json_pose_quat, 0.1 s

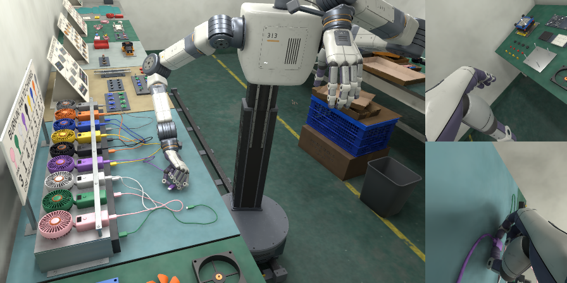R 382 -396 0, 59 -36 -73, 53 85 1, 6, tips 16 31 106, 18 61 106, 7 44 65, -10 42 58, -22 41 53. L 607 -15 498, 0 0 -100, -100 0 0, 96, tips 15 12 123, 21 -106 124, 4 -106 125, -13 -107 122, -28 -104 102. Base. Camera 1285 -321 791, -84 6 -54, 4 100 5
{"right": {"position": [0.382, -0.396, 0.000], "rotation": [0.357, 0.255, 0.893, -0.099], "gripper": 0.006, "thumb": [0.016, 0.031, 0.106], "index": [0.018, 0.061, 0.106], "middle": [0.007, 0.044, 0.065], "ring": [-0.010, 0.042, 0.058], "little": [-0.022, 0.041, 0.053]}, "left": {"position": [0.607, -0.015, 0.498], "rotation": [0.000, 0.707, -0.707, 0.000], "gripper": 0.096, "thumb": [0.015, 0.012, 0.123], "index": [0.021, -0.106, 0.124], "middle": [0.004, -0.106, 0.125], "ring": [-0.013, -0.107, 0.122], "little": [-0.028, -0.104, 0.102]}, "base": [0.000, 0.000, 0.000]}

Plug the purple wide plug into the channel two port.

{"right": {"position": [0.382, -0.397, -0.002], "rotation": [0.356, 0.254, 0.894, -0.101], "gripper": 0.007, "thumb": [0.017, 0.031, 0.106], "index": [0.018, 0.061, 0.107], "ring": [-0.010, 0.042, 0.057], "little": [-0.021, 0.040, 0.053]}, "left": {"position": [0.607, -0.015, 0.497]}}
